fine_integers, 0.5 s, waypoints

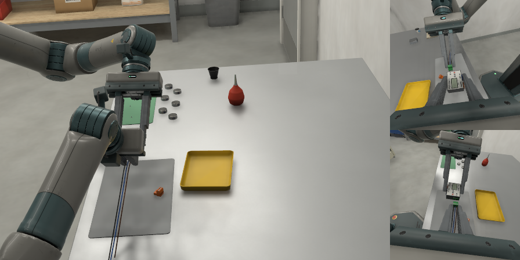R 534 -45 93, 18 69 -70, 97 -25 1, 14. L 538 27 101, -18 -75 -64, -97 24 0, 47. Camera 578 -1214 767, 8 88 -47, 99 -13 -7
53386,-4472,9267,-19941,-15554,-8458,1379,53839,2664,10091,14614,-18577,6799,4693

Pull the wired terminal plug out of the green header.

53236,-4911,7167,-20570,-16000,-7598,0,61241,1604,9476,16542,-17360,7702,3596
